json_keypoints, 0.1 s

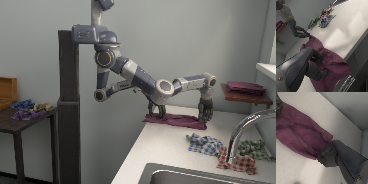R 599 -188 963, -19 -33 -92, 47 79 -38, 0, tips 15 39 125, 22 50 126, 4 46 125, -13 47 122, -28 49 109. L 386 -26 929, 5 -4 -100, -71 70 -6, 36, tips 15 -22 124, 21 -74 125, 4 -73 125, -12 -68 122, -27 -70 109. Base. Camera 12 -1367 1442, 18 95 -25, 98 -18 5
{"right": {"points": [621.8, -148.0, 1074.3, 594.0, -195.5, 967.2, 603.5, -179.6, 959.6], "thumb": [14.6, 39.0, 124.9], "index": [22.2, 49.8, 125.5], "middle": [3.6, 46.0, 125.0], "ring": [-12.7, 47.4, 121.8], "little": [-28.0, 48.9, 109.3]}, "left": {"points": [380.9, -20.8, 1049.0, 366.5, -6.0, 927.5, 406.2, -45.2, 930.9], "thumb": [15.1, -22.4, 124.0], "index": [20.8, -73.5, 125.3], "middle": [4.2, -73.1, 124.8], "ring": [-12.5, -67.8, 121.6], "little": [-27.5, -70.2, 109.1]}, "base": [0.0, 0.0, 0.000]}

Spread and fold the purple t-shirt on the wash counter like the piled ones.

{"right": {"points": [631.6, -130.8, 1064.0, 599.5, -185.4, 961.6, 608.6, -170.0, 952.5], "thumb": [20.4, 80.8, 100.9], "index": [17.6, 25.7, 113.1], "middle": [4.8, 35.6, 118.6], "ring": [-12.7, 47.9, 121.8], "little": [-28.0, 48.8, 109.3]}, "left": {"points": [380.9, -20.9, 1046.4, 366.0, -5.6, 925.2, 405.3, -44.5, 928.0], "thumb": [15.3, -23.0, 124.0], "index": [20.9, -72.7, 124.9], "middle": [4.1, -73.7, 124.9], "ring": [-12.5, -68.1, 121.7], "little": [-27.4, -70.4, 109.1]}, "base": [-0.1, 0.0, 0.000]}
